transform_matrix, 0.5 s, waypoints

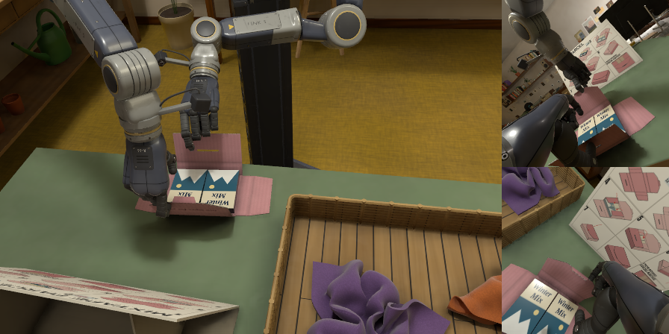R 534 -289 101, -39 10 -92, 88 -24 -40, 36, tips 15 12 111, 15 82 113, 6 43 74, -10 40 66, -22 40 59. L 403 -237 87, 38 -10 -92, -89 23 -40, 36, tips 15 -12 111, 15 -82 113, 6 -44 74, -10 -40 66, -21 -39 60. Base. Camera 1084 -184 661, -71 6 -70, 16 98 -8
right matrix: 0.260 0.885 -0.386 0.534 0.966 -0.239 0.103 -0.289 -0.001 -0.400 -0.917 0.101; gripper: 0.036; thumb: 0.015 0.012 0.111; index: 0.015 0.082 0.113; middle: 0.006 0.043 0.074; ring: -0.010 0.040 0.066; little: -0.022 0.040 0.059
left matrix: -0.254 -0.888 0.383 0.403 -0.967 0.234 -0.100 -0.237 -0.001 -0.396 -0.918 0.087; gripper: 0.036; thumb: 0.015 -0.012 0.111; index: 0.015 -0.082 0.113; middle: 0.006 -0.044 0.074; ring: -0.010 -0.040 0.066; little: -0.021 -0.039 0.060
base: 0.000 0.000 0.000

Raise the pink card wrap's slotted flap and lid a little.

right matrix: 0.275 0.895 -0.351 0.564 0.961 -0.258 0.096 -0.303 -0.004 -0.364 -0.931 0.065; gripper: 0.035; thumb: 0.015 0.012 0.112; index: 0.016 0.081 0.113; middle: 0.006 0.044 0.074; little: -0.021 0.040 0.059
left matrix: -0.269 -0.899 0.346 0.366 -0.963 0.251 -0.097 -0.225 0.001 -0.359 -0.933 0.057; thumb: 0.015 -0.013 0.112
